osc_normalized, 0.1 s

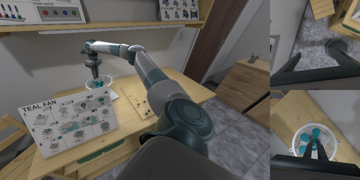R 764 -435 181, 13 8 -99, 18 -98 -6, 19. L 379 533 385, 0 0 -100, 0 -100 0, 128. Base. Head -56 40. Camera 103 -69 605, 43 -63 -64, -83 -56 0

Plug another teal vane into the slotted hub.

[-0.130, -0.062, 0.023, -0.008, 0.007, 0.138, 0.70, 0.000, 0.002, -0.001, 0.000, 0.000, 0.000, -1.00, 0.000, 0.000, 0.000, 0.000, 0.000]
